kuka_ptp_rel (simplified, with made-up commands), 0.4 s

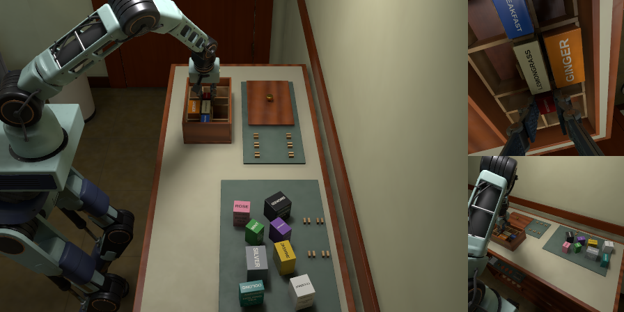R joints -7 51 37 99 -22 27 -41, 458 387 84, 0 36 -93, -100 1 1, 25. Torso joints 369. Base. Camera 528 -906 1077, 1 71 -71, 100 -1 1

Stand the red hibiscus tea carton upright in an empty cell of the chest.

PTP_REL {A1 -0.01, A2 0.10, A3 -0.06, A4 0.01, A5 -0.03, A6 -0.12, A7 -0.01}
GRIP(40.1)
